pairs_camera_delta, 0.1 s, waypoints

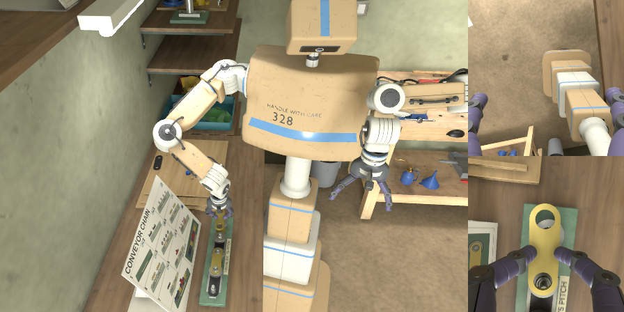R -53 236 1425, 1 59 81, 100 0 -1, 18, tips 0 -18 146, 0 17 147. L 343 122 990, 1 78 63, -96 -17 23, 126, tips 0 75 146, 0 -74 147. Base. Camera 1160, 0 -78 -63

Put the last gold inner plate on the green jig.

R: position x=+3 y=+7 z=-7 rotation rx=-0.4 ry=+1.3 rz=+0.9 grip=-15 thumb thumb_x=+0 thumb_y=+21 thumb_z=-10 index index_x=+0 index_y=-32 index_z=-17 | L: position x=+0 y=+0 z=+0 | base forward=+0 left=+0 turn_left=+0.0
